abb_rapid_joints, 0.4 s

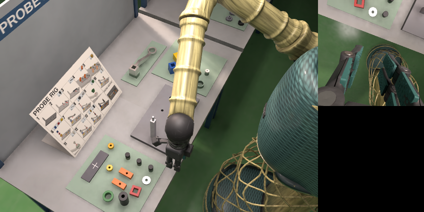R joints 123 -4 72 107 120 64 -74, 468 284 279, -2 0 -100, -13 -99 0, 40. Torso joints 748. Base. Camera 401 727 1281, 16 -53 -83, -95 -31 1
MoveAbsJ [123.5,-3.7,72.2,107.4,120.4,63.9,-74.4], vmax, fine, tool0;
g_MoveTo 40.4;
Set_torso [748.3];
Set_base [0.0,0.0,0.0];

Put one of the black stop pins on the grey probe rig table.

MoveAbsJ [117.6,-3.4,64.9,105.4,114.1,59.3,-75.1], vmax, fine, tool0;
Set_base [-0.1,0.0,0.0];
